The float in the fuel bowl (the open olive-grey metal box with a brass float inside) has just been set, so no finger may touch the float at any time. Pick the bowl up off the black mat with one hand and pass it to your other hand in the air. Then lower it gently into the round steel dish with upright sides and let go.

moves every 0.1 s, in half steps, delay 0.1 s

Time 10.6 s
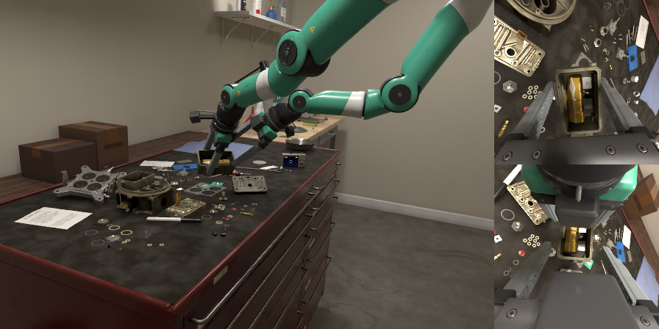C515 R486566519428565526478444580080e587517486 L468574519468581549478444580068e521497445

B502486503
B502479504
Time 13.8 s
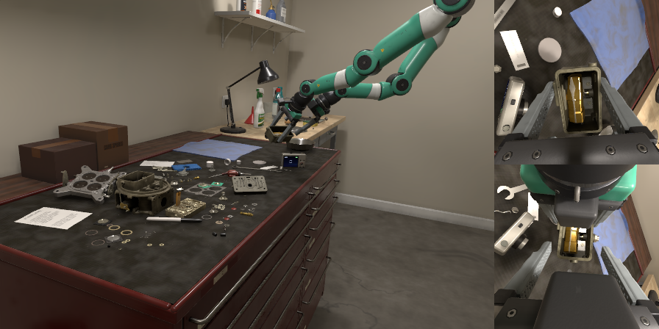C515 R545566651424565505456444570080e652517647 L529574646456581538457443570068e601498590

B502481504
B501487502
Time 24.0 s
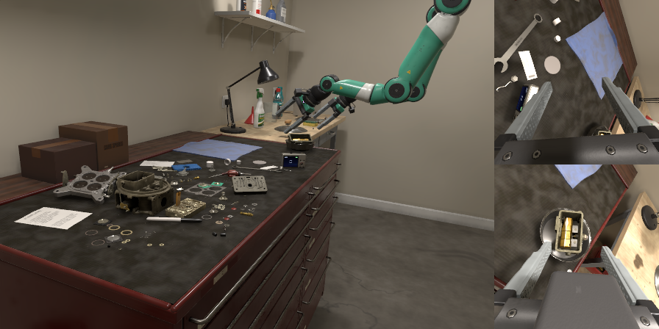C515 R584569709433569528490454588080e677524662 L533560631438567541465430563080e625519578

hold
hold
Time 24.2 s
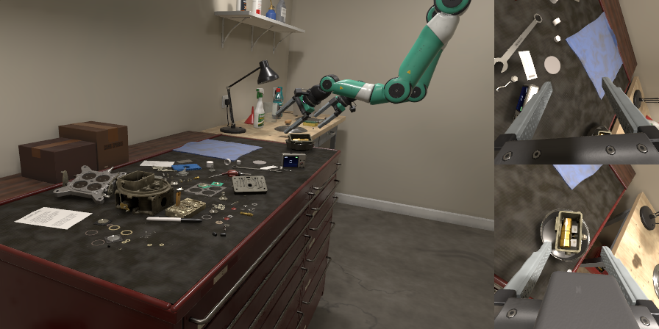C515 R584568709433569528490454588080e678524662 L533560631438567541465430563080e625519578

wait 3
R500502500
hold
hold
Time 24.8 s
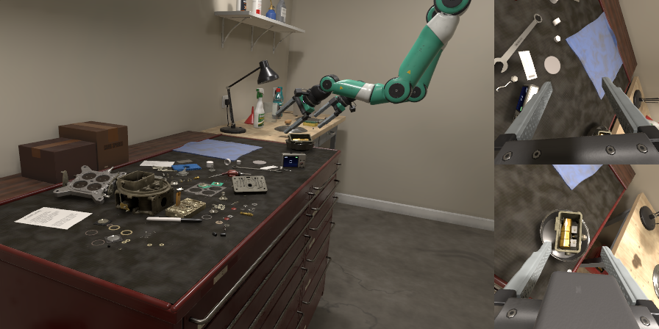C515 R584568709433569528490454588080e678524662 L533560631438567541465430563080e625519578

hold
hold
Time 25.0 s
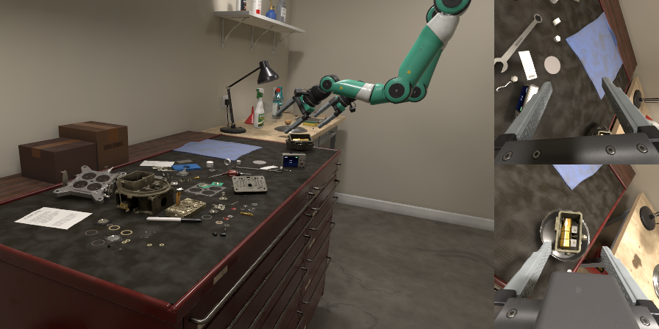C515 R584568709433569528490454588080e678524662 L533560631438567541465430563080e625519578

hold
hold
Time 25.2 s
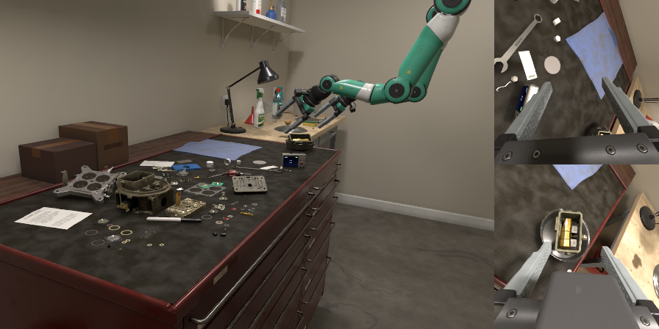C515 R584568709433569528490454588080e678524662 L533560631438567541465430563080e625519578

hold
hold
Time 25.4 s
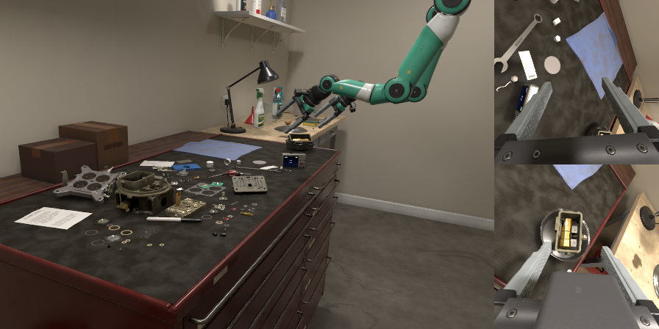C515 R584568709433569528490454588080e678524662 L533560631438567541465430563080e625519578

hold
hold
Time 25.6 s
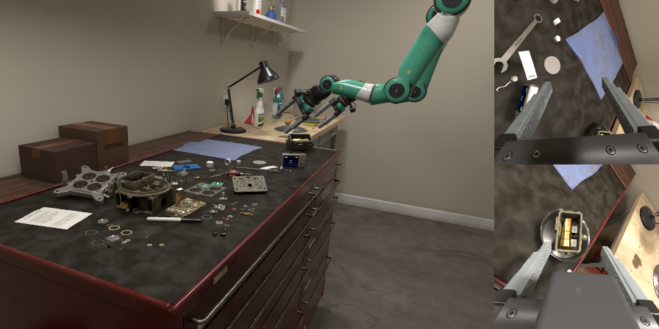C515 R584568709433569528490454588080e678524662 L533560631438567541465430563080e625519578

done
